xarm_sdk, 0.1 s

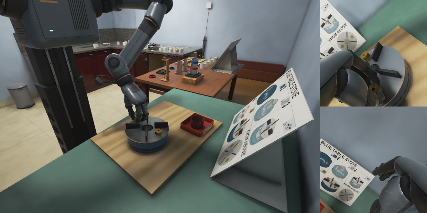R 597 70 558, 0 0 -100, 100 0 0, 96, tips 17 -13 122, 29 106 123, 6 107 125, -18 107 121. L 444 0 86, 2 1 -100, -99 10 -1, 15, tips 19 -31 124, 25 -63 124, 6 -63 124, -14 -42 56. Camera 823 -386 424, -50 73 -47, 83 56 -1
right.set_servo_cartesian([596.7, 69.5, 558.2, 179.9, 0.0, 90.0])
right.set_gripper_position(850)
right.move_thumb(16.8, -12.7, 121.9)
right.move_index(29.1, 106.0, 123.5)
right.move_middle(5.6, 107.0, 124.6)
right.move_ring(-18.0, 106.8, 121.1)
left.set_servo_cartesian([444.2, 0.1, 86.4, -179.2, 0.8, -95.7])
left.set_gripper_position(131)
left.move_thumb(19.0, -31.2, 123.6)
left.move_index(24.9, -62.5, 124.5)
left.move_middle(5.6, -62.5, 124.4)
left.move_ring(-13.5, -42.4, 56.2)

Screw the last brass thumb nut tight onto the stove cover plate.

right.set_servo_cartesian([598.2, 69.0, 557.6, 180.0, 0.0, 90.0])
left.set_servo_cartesian([444.6, 0.6, 84.8, -179.9, 0.4, -126.2])
left.set_gripper_position(5)
left.move_thumb(17.5, -49.3, 117.6)
left.move_index(23.9, -53.5, 121.6)
left.move_middle(5.6, -53.8, 120.5)
left.move_ring(-13.4, -42.5, 56.1)
